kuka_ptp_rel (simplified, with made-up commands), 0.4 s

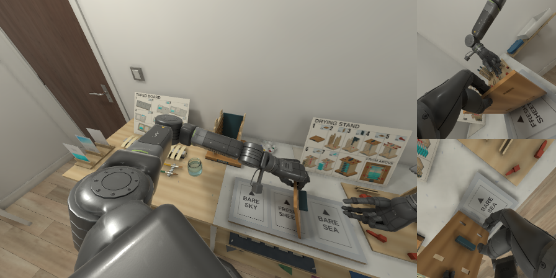R joints 76 30 -80 57 -76 86 -90, 537 -130 181, -37 81 -46, 19 -42 -89, 40, tips 15 19 124, 24 74 125, 6 74 125, -10 40 66, -22 39 60. L joints 66 48 -84 114 39 -22 21, 467 29 208, 39 -34 -86, -36 80 -48, 3, tips 13 -36 124, 23 -53 126, 5 -55 126, -10 -43 56, -22 -42 51. Torso joints 395. Base. Head 46 42. Camera 51 62 674, 52 53 -67, 72 -70 0

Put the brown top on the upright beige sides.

R: PTP_REL {A1 -1.05, A2 0.22, A3 0.00, A4 2.71, A5 -0.14, A6 -1.77, A7 2.70}
R: GRIP(34.2)
R: SET_thumb({thumb_x -0.1, thumb_y 3.7, thumb_z 0.0})
R: SET_index({index_x -0.1, index_y -2.3, index_z -0.1})
R: SET_middle({middle_x 0.1, middle_y -1.9, middle_z 0.0})
L: GRIP(0.0)
